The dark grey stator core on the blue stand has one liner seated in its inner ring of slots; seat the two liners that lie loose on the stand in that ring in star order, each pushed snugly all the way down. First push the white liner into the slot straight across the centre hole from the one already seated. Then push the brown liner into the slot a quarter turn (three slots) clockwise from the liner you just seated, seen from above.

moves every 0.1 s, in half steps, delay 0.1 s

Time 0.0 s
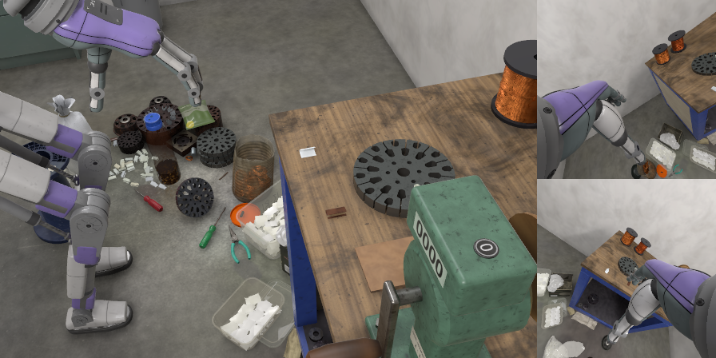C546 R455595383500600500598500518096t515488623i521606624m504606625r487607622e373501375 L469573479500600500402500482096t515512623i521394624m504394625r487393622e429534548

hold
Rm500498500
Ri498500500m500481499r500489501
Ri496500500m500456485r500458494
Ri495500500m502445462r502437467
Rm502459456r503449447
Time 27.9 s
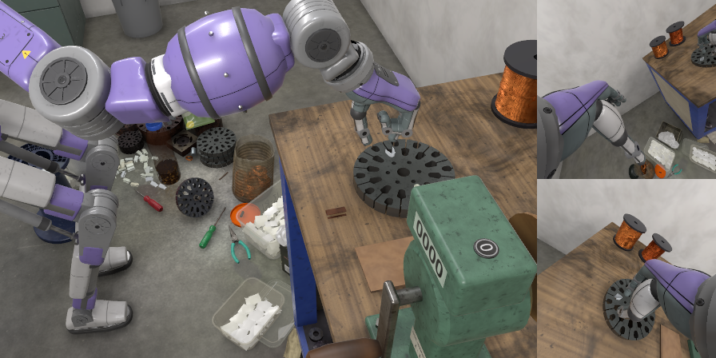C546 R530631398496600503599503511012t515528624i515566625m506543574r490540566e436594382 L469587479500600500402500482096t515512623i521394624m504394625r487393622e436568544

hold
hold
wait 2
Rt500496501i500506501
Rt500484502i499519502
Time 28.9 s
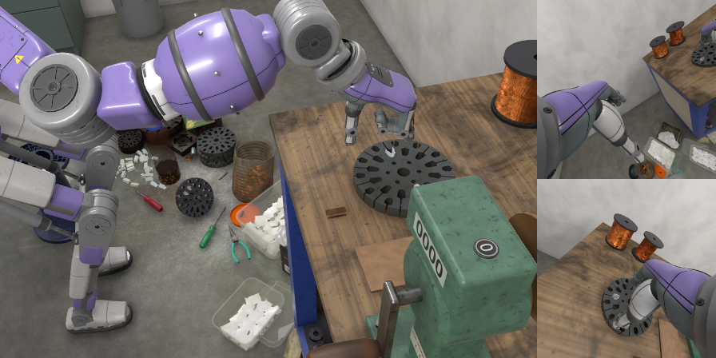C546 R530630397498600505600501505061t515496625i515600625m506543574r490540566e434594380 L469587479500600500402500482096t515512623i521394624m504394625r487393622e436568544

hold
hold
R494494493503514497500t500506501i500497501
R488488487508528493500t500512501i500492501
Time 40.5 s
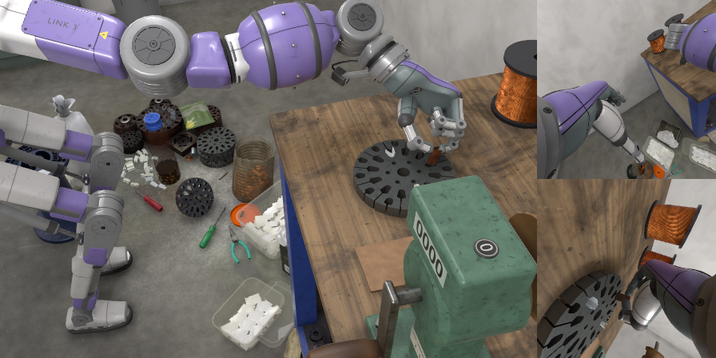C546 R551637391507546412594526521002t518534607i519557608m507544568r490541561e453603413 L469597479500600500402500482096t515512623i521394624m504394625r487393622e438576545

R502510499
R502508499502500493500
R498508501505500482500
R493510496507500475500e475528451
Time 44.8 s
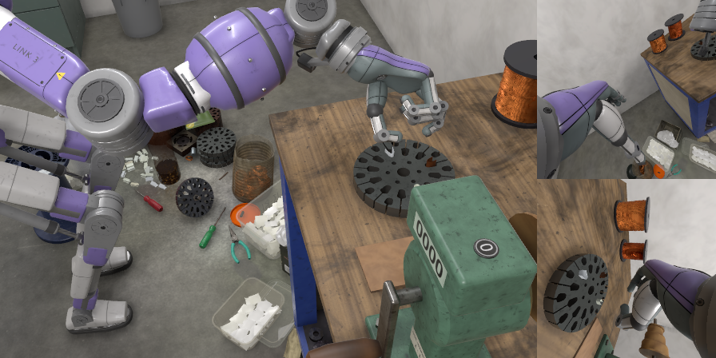C546 R538621385517566427597501524016t518525607i517569608m507543574r490540566e439603384 L469597479500600500402500482096t515512623i521394624m504394625r487393622e438576545

R474456481521500507500
R482470487514502504500
R492484494507502502500
R498494499502500501500
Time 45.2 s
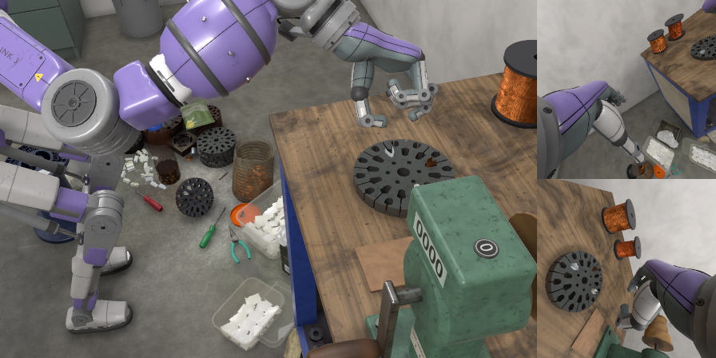C546 R533614382515575436597501524016t518525607i517569608m507543574r490540566e438600381 L469597479500600500402500482096t515512623i521394624m504394625r487393622e438576545

hold
hold
hold
hold
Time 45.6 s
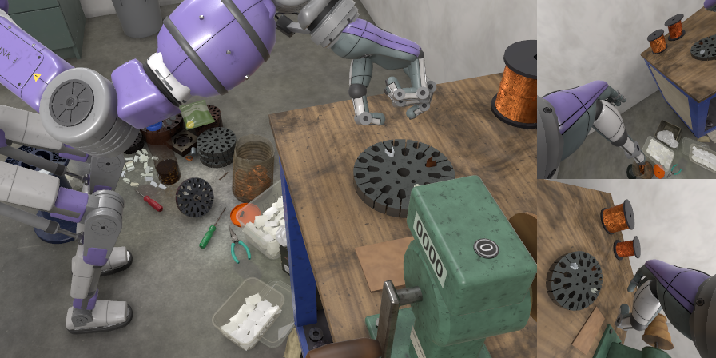C546 R532613382514576436597502524016t518525607i517569608m507543574r490540566e438600381 L469597479500600500402500482096t515512623i521394624m504394625r487393622e438576545

hold
hold
hold
hold
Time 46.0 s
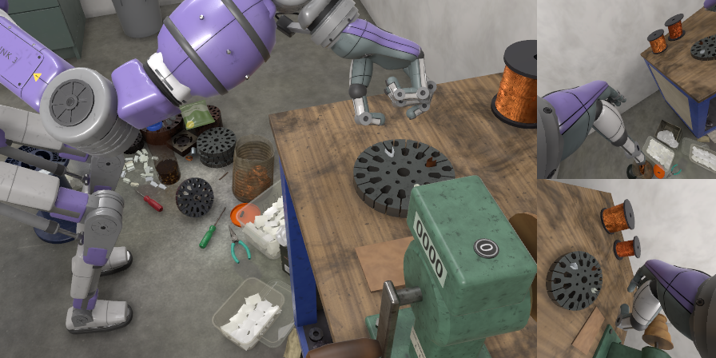C546 R533613382514576436597502524016t518525607i517569608m507543574r490540566e438600381 L469597479500600500402500482096t515512623i521394624m504394625r487393622e438576545

hold
hold
hold
hold
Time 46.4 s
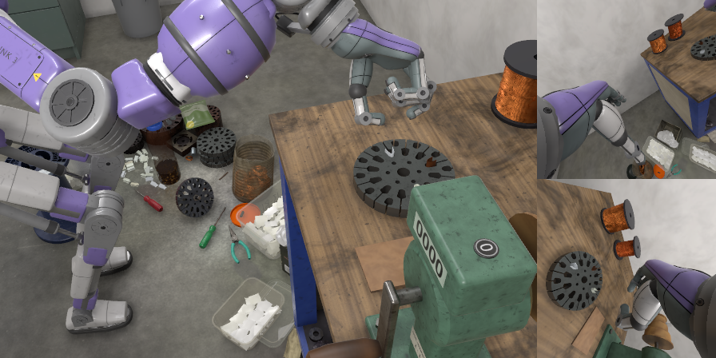C546 R533613382514576436597502524016t518525607i517569608m507543574r490540566e438600381 L469597479500600500402500482096t515512623i521394624m504394625r487393622e438576545

done
